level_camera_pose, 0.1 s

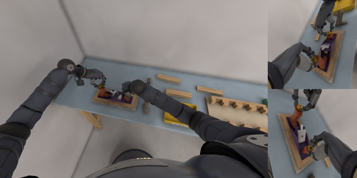R -43 588 375, -1 100 0, -44 0 90, 18, tips 15 30 124, 24 63 125, 6 62 125, -10 40 58, -21 40 52. L -213 537 412, -1 100 0, -83 -1 -56, 17, tips 15 -29 124, 24 -61 126, 5 -61 125, -9 -40 57, -21 -40 52. Base. Head -9 55. Camera 678, 0 82 58, 100 0 0
R489647344499600500456500590018t500500500i500500500m500500500r500500500l500500500 L447634353499600500417499444017t500500500i500500500m500500500r500500500l500500500 B500500500 E500500

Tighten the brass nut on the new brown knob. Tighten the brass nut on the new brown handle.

R489647344500600500498500600003t502509498i499495499m499495498l500500499 L447634353500600500401500484003t500491498i499506498m500505498r499499499
